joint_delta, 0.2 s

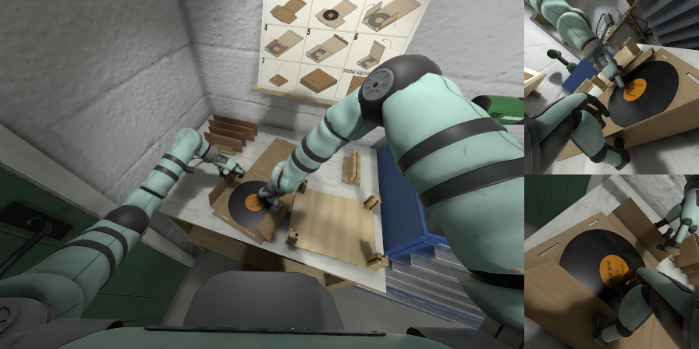R joints 111 16 -139 98 61 -13 82, 402 -20 11, -18 -25 -95, 55 77 -31, 28, tips 13 11 91, 13 65 90, 5 37 63. L joints 42 25 -20 70 112 -104 -42, 500 121 48, -2 -16 -99, 13 98 -16, 27, tips 13 -12 90, 13 -67 92, 5 -37 62. Torso joints 293. Base. Head 1 49. Camera 110 4 593, 60 1 -80, 2 -100 0

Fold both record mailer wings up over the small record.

R500497497498502501500501t500501500i500501501m500500499 L501500500500499501501499t499500500i500500500m500500500 B500500500
